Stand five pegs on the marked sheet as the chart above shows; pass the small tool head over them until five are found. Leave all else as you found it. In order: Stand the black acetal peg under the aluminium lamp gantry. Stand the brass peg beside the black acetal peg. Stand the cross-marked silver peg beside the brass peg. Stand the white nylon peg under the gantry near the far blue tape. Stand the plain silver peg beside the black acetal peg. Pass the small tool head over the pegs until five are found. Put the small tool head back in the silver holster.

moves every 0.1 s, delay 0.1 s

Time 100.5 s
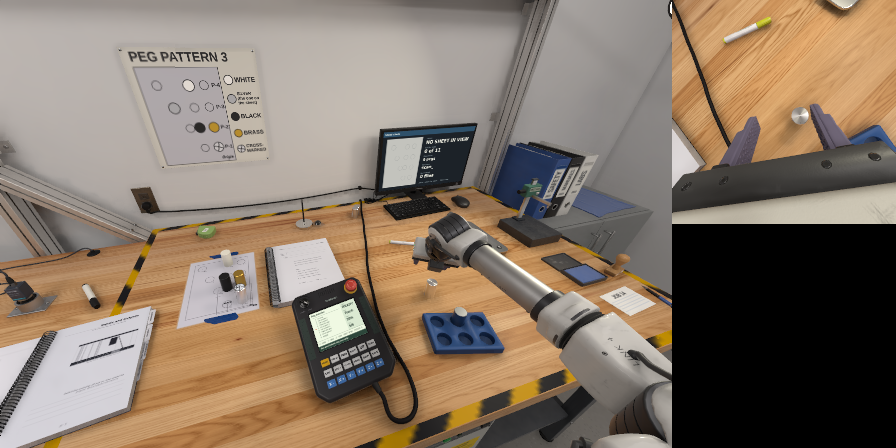C532 R567618390517582554595500469065e577569270 E482532

R506519498
R501510500
hold
hold
hold
R502508502500500500480
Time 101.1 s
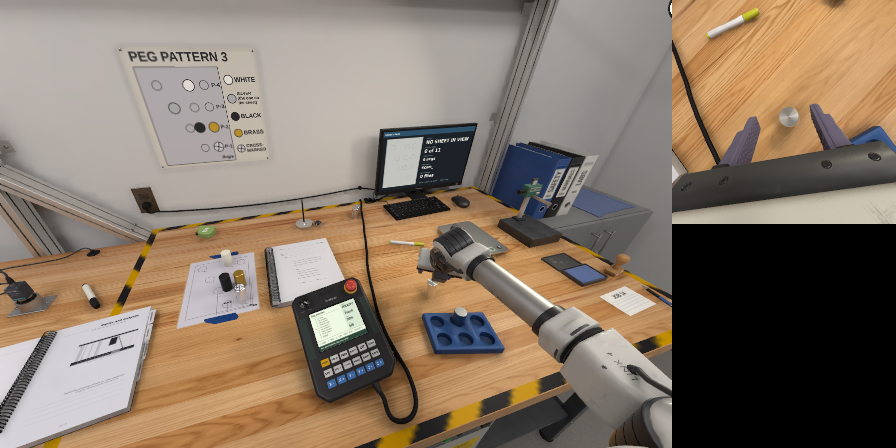C532 R570625389518582554595500468065e578574268 E482532

R503516503
R503525503
R502527502
R501525501
R500519500
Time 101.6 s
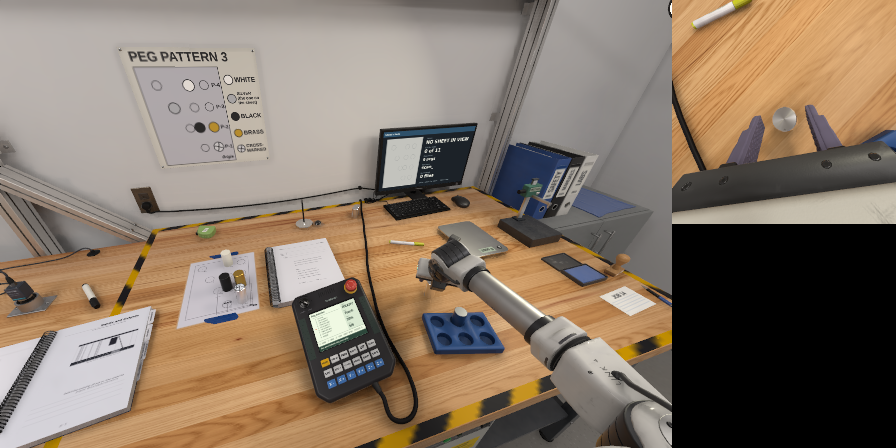C532 R571635390518582554595500468047e578578269 E482532

R499510500
hold
hold
R500500500500501500460
R500500500500501500460
R500500500500500500460
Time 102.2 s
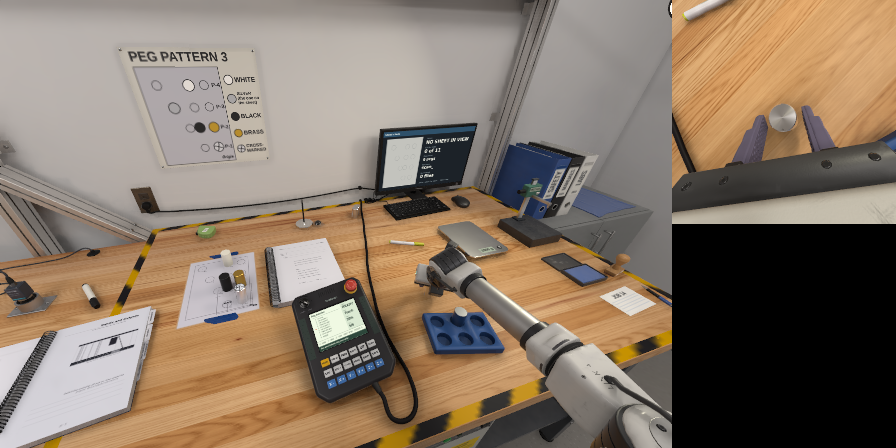C532 R571639390518582554595500468045e578581270 E482532

R500500500500500500461
hold
hold
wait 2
R500491500
R500481500
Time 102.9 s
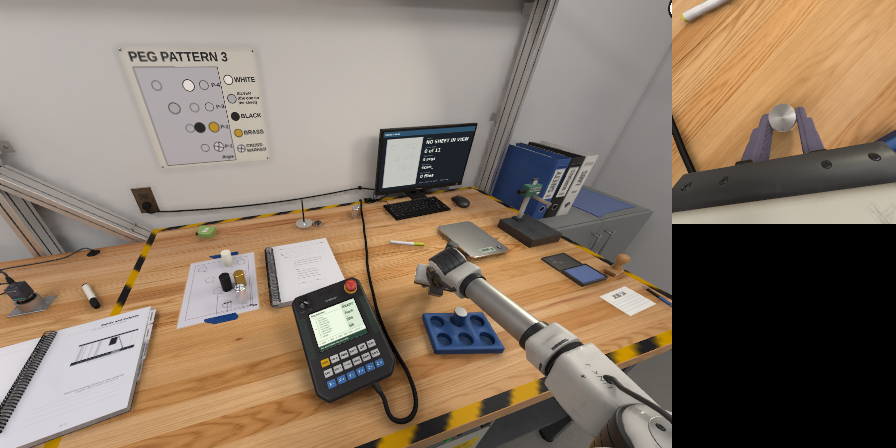C532 R571639390519582554595500468030e578581270 E482532

R501467500
R500458500
R494450501500499499500
R485451501500498499500
R468463503500496500500
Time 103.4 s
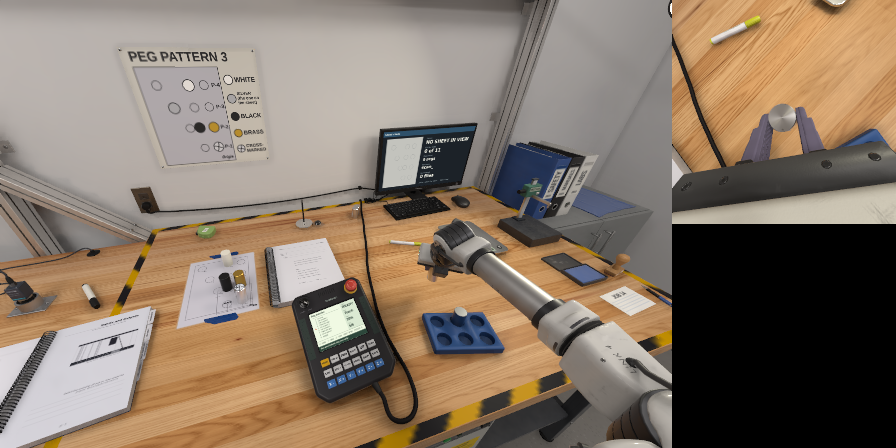C532 R569619390519582554595499469030e578572269 E482532

R454478505500494500500
R444491506500493500500
R443497506500492500500e491493520
R442500506500492500500e490493521
R442500506500492500500
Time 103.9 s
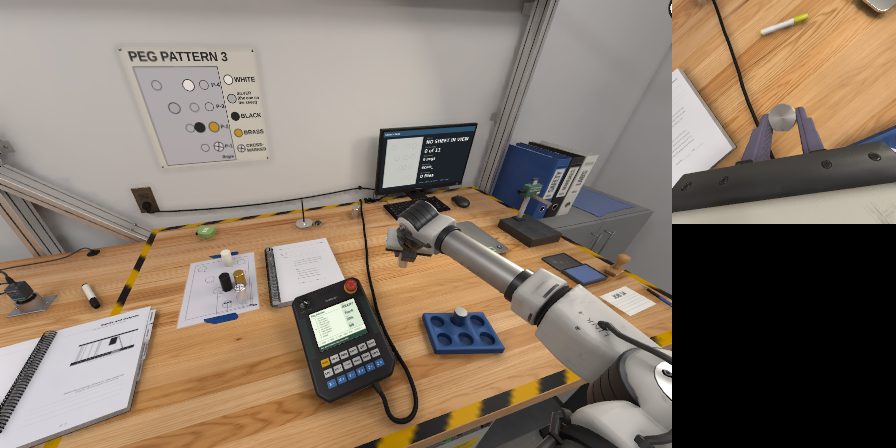C532 R544611393512582556598499479030e575565276 E482532

R442500506500493501500
R442500505500493501500
R442500505500492500500
R442500505500492500500
R442500506500492500500
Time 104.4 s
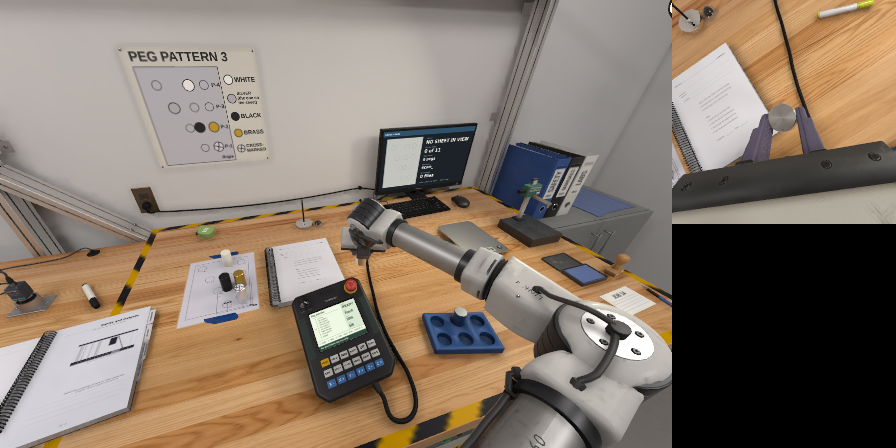C532 R514611396505582557600499493030e568563289 E482532

R442500506500493500500
R442500505500493500500
R443500505500492500500
R443500505500492500500
R442500506500492501500
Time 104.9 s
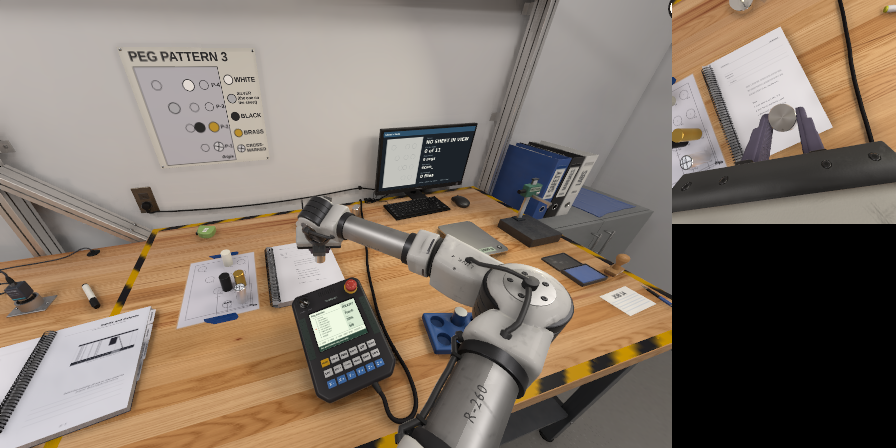C532 R487611399498582557600499505030e556563304 E482532

R442500505500493501500
R442501505500493500500
R442500505500492500500
R442500505500492500500
R443500505500493500500
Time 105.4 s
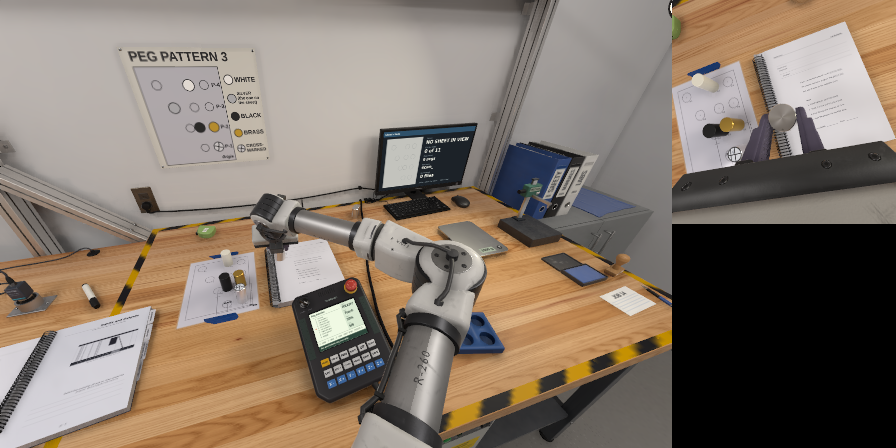C532 R454611402489582555598500520030e538563318 E482532

R442500505501493500500
R442500505501492500500
R443501505500492500500
R443501506500493500500
R442501506500493501500
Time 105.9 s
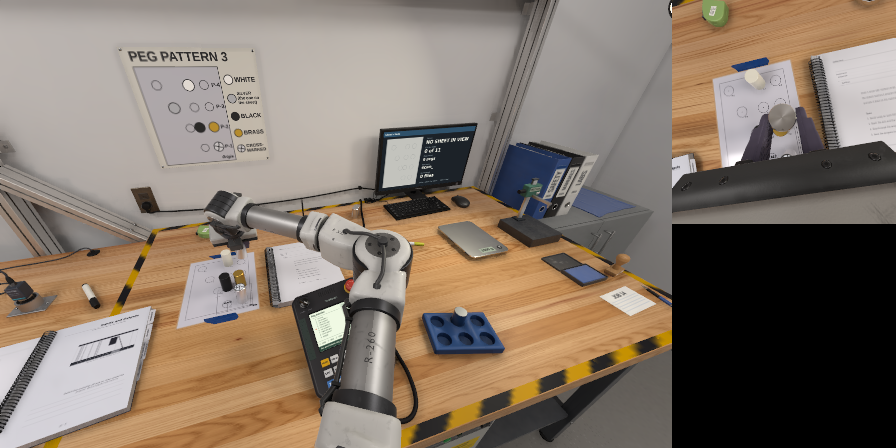C532 R424611405482583553595500532030e516565328 E482532

R442502505501492501500
R445505505501493500500
R455514504501494500500
R467523503500496500500
R484524502
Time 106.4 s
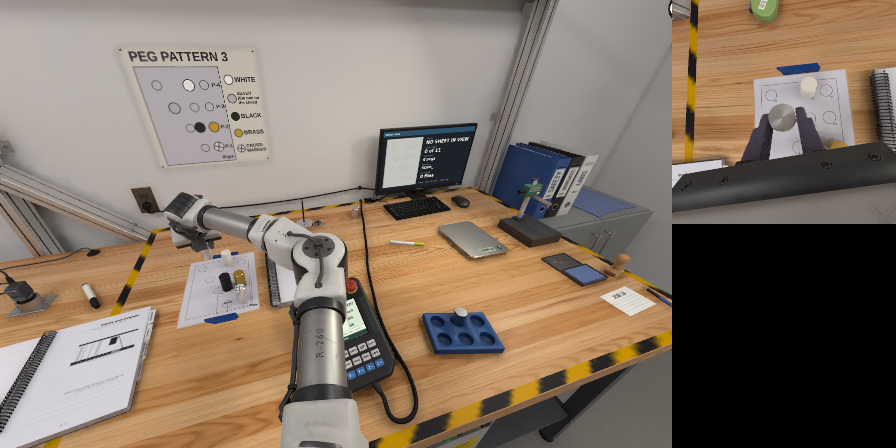C532 R397615408476582551590500543030e491569332 E482532

R494518500
R500509500
hold
hold
hold
R500507499
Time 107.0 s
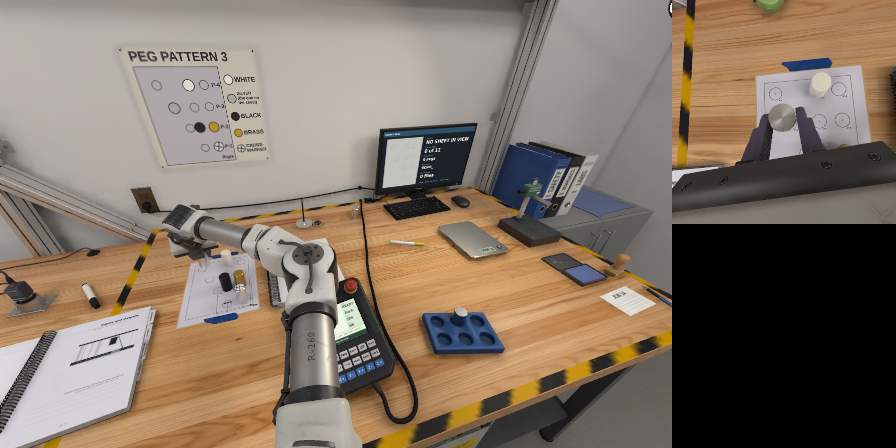C532 R394622408475582551590500544030e487573332 E482532

R500514499
R500523499500499501500
R500526499
R501525499
R500520499501500500500
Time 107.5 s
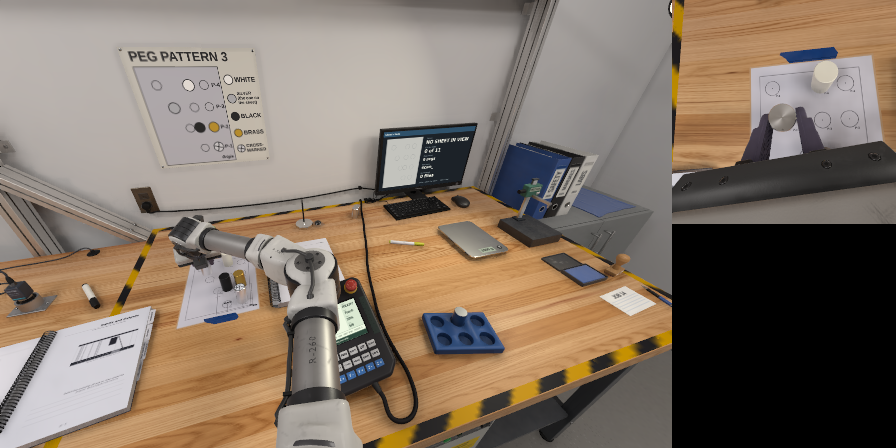C532 R394631408474582551589500545030e487578333 E482532

R500515499
R500511499
R500506500
hold
hold
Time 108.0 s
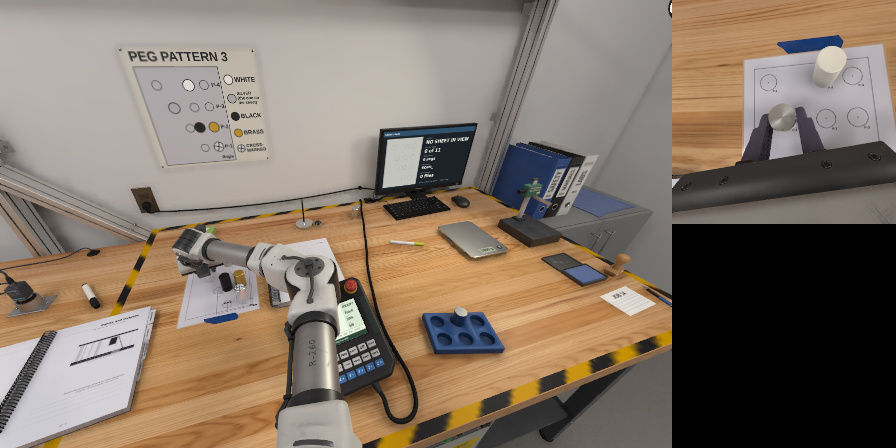C532 R394638408474582552589500545030e487581333 E482532

R500501500500500500515
hold
hold
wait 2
R500500500
hold
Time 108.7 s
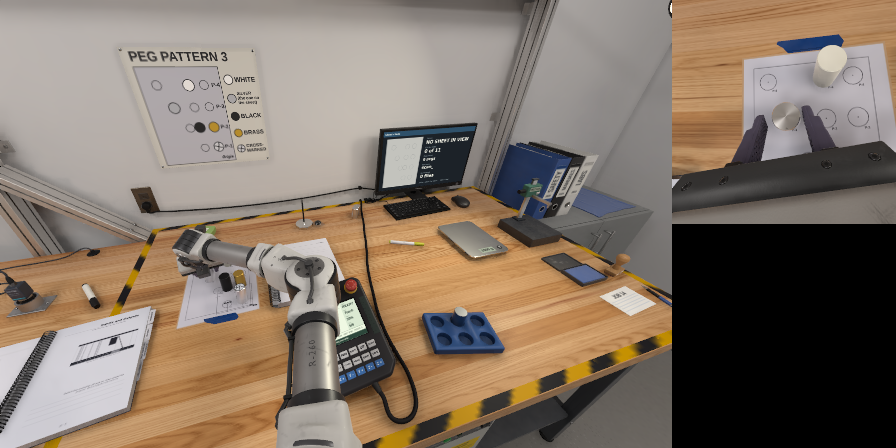C532 R394638408474582552589500545045e487581333 E482532

hold
R500491500
R499482500500500500507
R496472496501501501500
R491470489503503502500
R481474479507506503500
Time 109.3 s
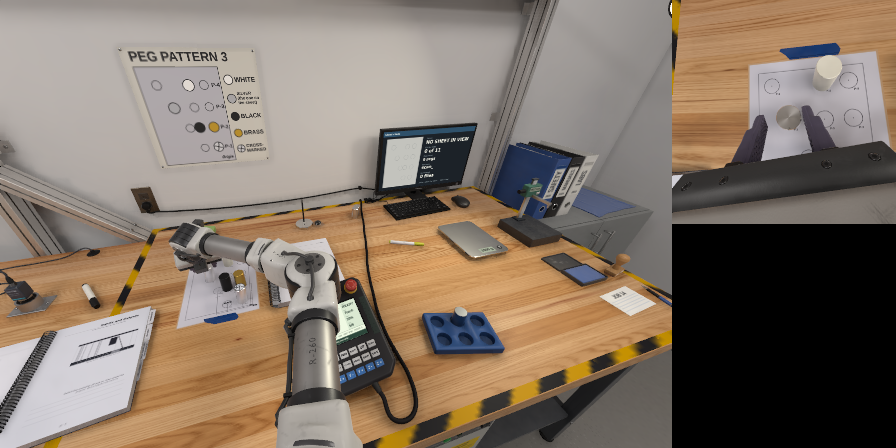C532 R393631407474581552590500544045e488578333 E482532

R472483470510509504500
R469489468511509504500
R473492472510508503500
R481494480507506503500
R488496486505504502500
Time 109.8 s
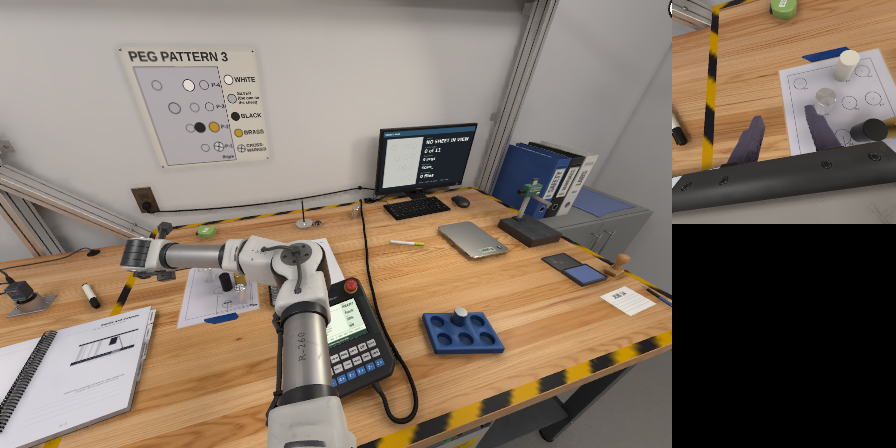C532 R381622394477570567595500532052e482573332 E482532

R495498494
R498499498
R500500500
hold
hold
B500502500
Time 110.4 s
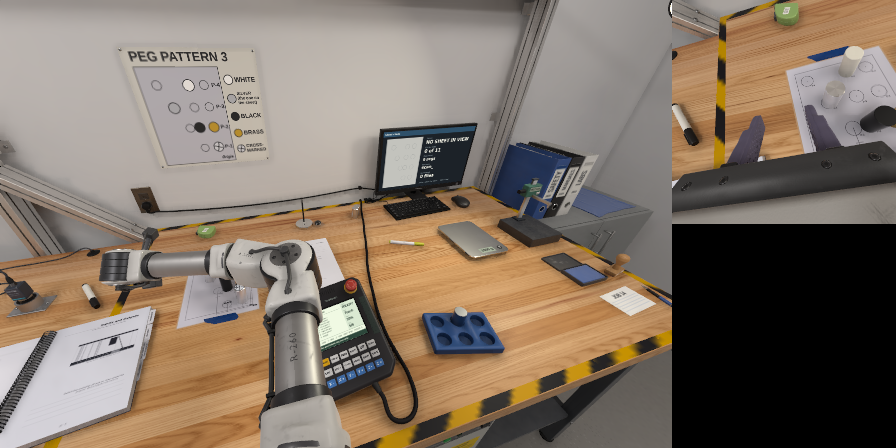C532 R378621390479567571596500529052e479572332 E482532

B500506500
B501511500
B501515500
B501519500
B501523500
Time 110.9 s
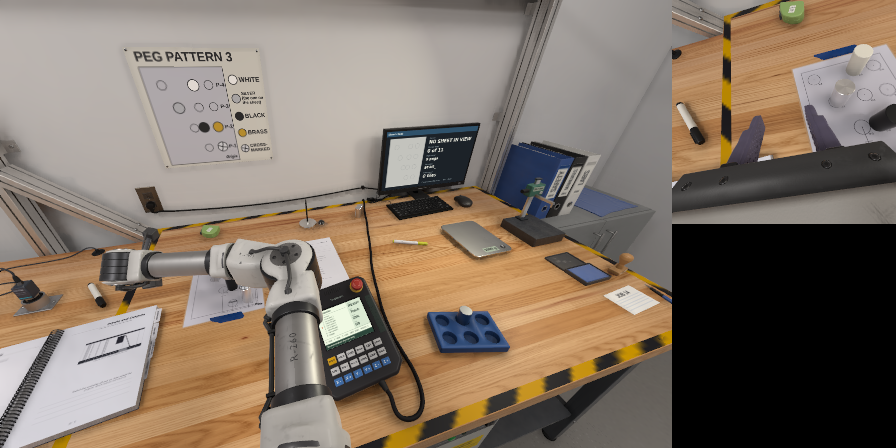C532 R378621390479567571596500529052e480572332 E482532

B502527500
B502531499
B502534499
B502537500
B502539500
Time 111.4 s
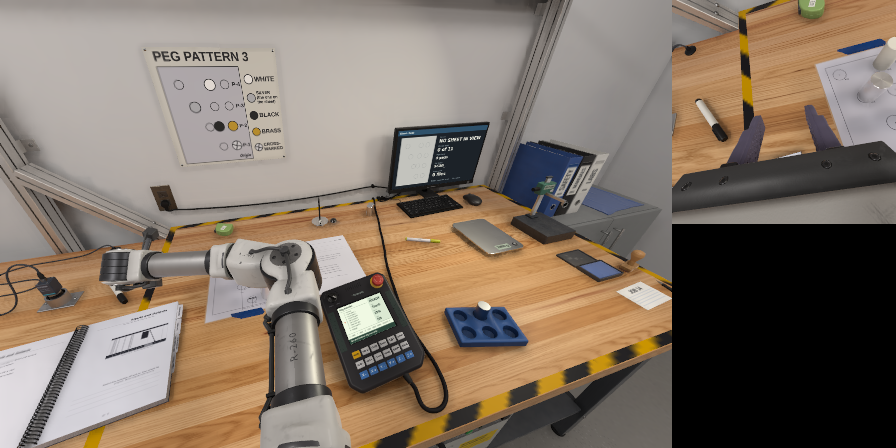C532 R378621390479567571596500529052e481572332 E482532

B503542500
B503544499
B503545499
B502545499
B503546500
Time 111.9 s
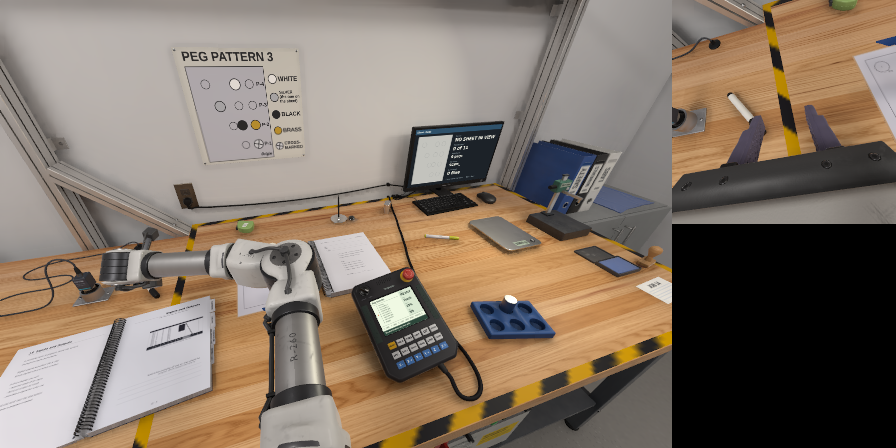C532 R378621390479567571596500529052e479572331 E482532

B503547500
B503546500
B502545500
B502544500
B503543499
